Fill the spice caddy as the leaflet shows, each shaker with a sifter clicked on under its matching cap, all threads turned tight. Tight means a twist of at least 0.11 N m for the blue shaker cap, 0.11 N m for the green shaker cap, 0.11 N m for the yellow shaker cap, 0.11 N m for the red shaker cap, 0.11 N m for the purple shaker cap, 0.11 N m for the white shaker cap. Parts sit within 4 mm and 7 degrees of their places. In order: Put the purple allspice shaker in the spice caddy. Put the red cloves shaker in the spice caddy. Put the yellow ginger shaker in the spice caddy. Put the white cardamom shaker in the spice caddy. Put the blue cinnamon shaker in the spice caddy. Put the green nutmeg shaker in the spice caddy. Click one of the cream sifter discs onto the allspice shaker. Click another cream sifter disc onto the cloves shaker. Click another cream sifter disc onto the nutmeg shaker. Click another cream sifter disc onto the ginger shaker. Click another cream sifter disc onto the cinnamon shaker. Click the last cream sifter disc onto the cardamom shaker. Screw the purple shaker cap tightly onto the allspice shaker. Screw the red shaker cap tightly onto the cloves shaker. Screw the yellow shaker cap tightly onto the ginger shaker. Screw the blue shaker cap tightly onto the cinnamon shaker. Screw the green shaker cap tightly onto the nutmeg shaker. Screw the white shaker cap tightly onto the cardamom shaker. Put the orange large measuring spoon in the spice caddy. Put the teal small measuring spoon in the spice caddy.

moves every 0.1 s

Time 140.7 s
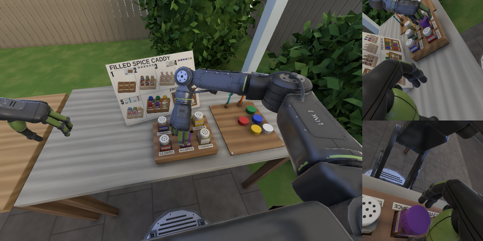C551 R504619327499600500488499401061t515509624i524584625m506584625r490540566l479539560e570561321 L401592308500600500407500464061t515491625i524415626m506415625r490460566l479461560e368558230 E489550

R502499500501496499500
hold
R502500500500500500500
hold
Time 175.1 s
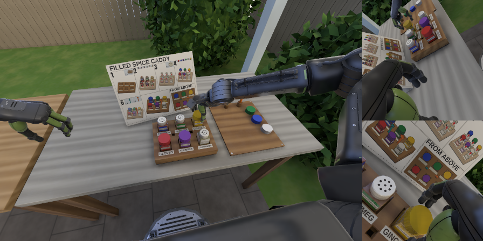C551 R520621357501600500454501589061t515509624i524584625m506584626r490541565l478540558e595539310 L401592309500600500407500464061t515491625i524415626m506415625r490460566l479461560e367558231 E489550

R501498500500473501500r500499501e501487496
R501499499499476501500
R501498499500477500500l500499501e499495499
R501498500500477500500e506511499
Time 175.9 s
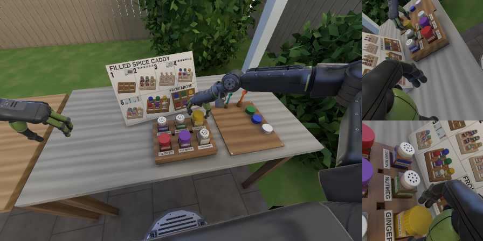C551 R520620357501600500406501534061t515509624i524584625m506584626r490540566l479539560e600547308 L401592309500600500407500464061t515491625i524415626m506415625r490460566l479461560e367558231 E489550

R501499498500464500500e493539506 Le500498501
R501499499500457500500
R500499499500451501500
R500498499500448501500
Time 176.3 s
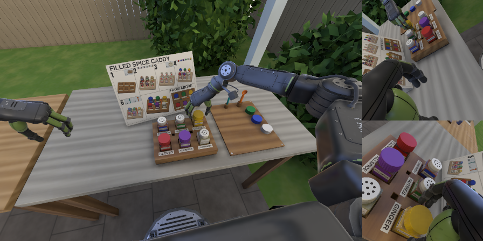C551 R520620357501600500403501475061t515509624i524584625m506584626r490540566l479539560e593560313 L401592309500600500407500464061t515491625i524415626m506415625r490460566l479461560e367558230 E489550

R500499499500446500500
R500498499500448500500
R501498499500466500500
R502498499500487499500
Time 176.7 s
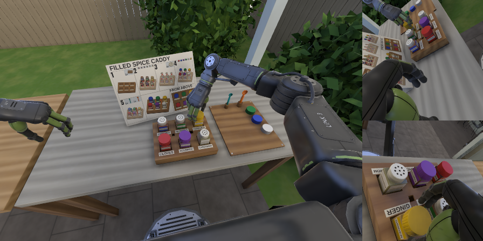C551 R520620356499600500440499420061t515509624i524584625m506584626r490540566l479539560e575563319 L401592308500600500407500464061t515491625i524415626m506415625r490460566l479461560e368558230 E489550

R503499499
hold
hold
hold
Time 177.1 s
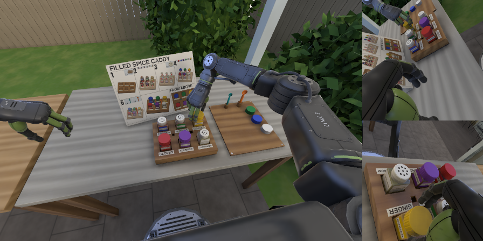C551 R520620357500600500442500419061t515509624i524584625m506584626r490540566l479539560e574562320 L401592308500600500407500464061t515491625i524415626m506415625r490460566l479461560e367558230 E489550

hold
R502499500
hold
hold
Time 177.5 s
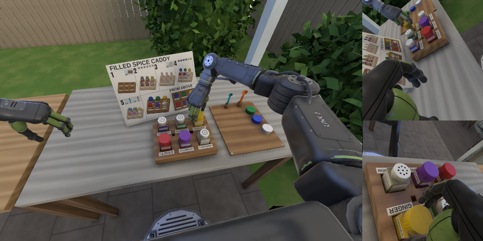C551 R520620357501600500442500419061t515509624i524584625m506584626r490540566l479539560e574562320 L401592308500600500407500464061t515491625i524415626m506415625r490460566l479461560e368558230 E489550

hold
hold
R501500499t500505500i500495500m500495500
hold
R501500499t500505500i500495500m500495500
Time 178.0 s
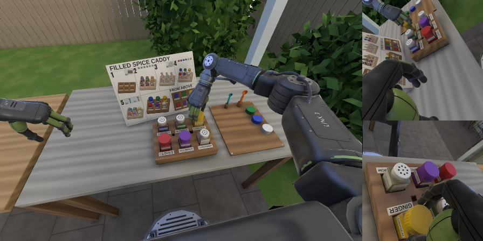C551 R520620357501600500442500419053t515513624i524580625m506580626r490540566l479539560e574562320 L401592308500600500407500464061t515491625i524415626m506415625r490460566l479461560e368558230 E489550

Rt500504500i500495500m500495500
Rt500504500i500495500m500495500
Rt500504500i500495500m500494500
Rt500504500i500501500m500494500
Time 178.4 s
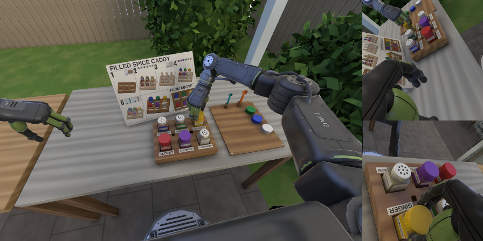C551 R520620357501600500442500419045t515516624i524575626m506575626r490540566l479539560e574563320 L401592308500600500407500464061t515491625i524415626m506415625r490460566l479461560e368558230 E489550

R501499499500502500500t500502500i500499500m500498499e500497500
R501500499500515500500t501509499i500495499m500496498r500501498l500500498e514498495
R502500500501531500500t501516497i499491498m500493497r500500497l501500497 Le500502501
R502500499501544500500t502518497m500492498e542499484
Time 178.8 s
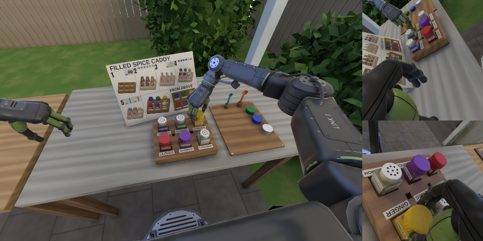C551 R520620357501600500420501440042t515518624i524575625m506574625r490540564l479539558e581562318 L401592308500600500407500464061t515491625i524415626m506415625r490460566l479461560e368557230 E489550

R502500499501551500500t502518497i499491499m500491498r500500497l501501497 Le500502501
R502499499501553500500r500500497e541491479
R501500499500552501500l501500498e534484481 Le501504504
R501500500501545501500r500500497l500500498
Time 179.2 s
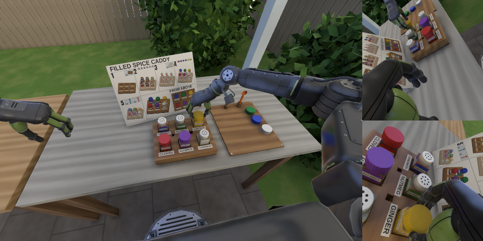C551 R520621357501600500401501512042t515518624i524575625m507574625r490540561l479540555e598558310 L401593309500600500407500464061t515491625i524415626m506415625r490460566l479461560e367558230 E489550

R501500500501537500500e514482491 Le500504501
R501500500500533500500t501517497r500501497l500500498
R501500499500532500500
R501500499500531500500l500501498e500483499
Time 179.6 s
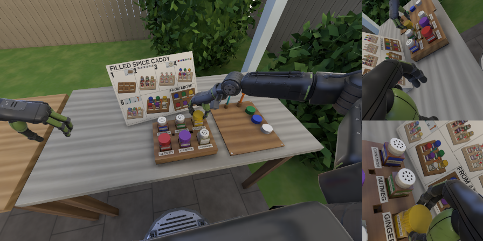C551 R520621357501600500418501557042t515518624i524575625m507574625r491541558l479540553e602551307 L401592309500600500407500464061t515491625i524415626m506415625r490460566l479461560e368559231 E489550

R501500499500530500500r499501498
R501500500500530500500
R501500500501535499500
R502500500501540499500r500502499l500501499
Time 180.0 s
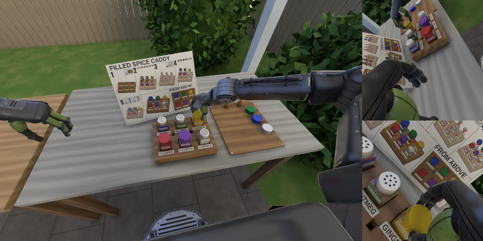C551 R520620357501600500454501589042t515518624i524575625m507574625r490542556l478541552e600548308 L401592309500600500407500464061t515491625i524415626m506415625r490460566l479461560e368558231 E489550

R502500501501545500500e478504515
R502500501501550500500
R501500501501554500500
R501500500501555500500e454506522
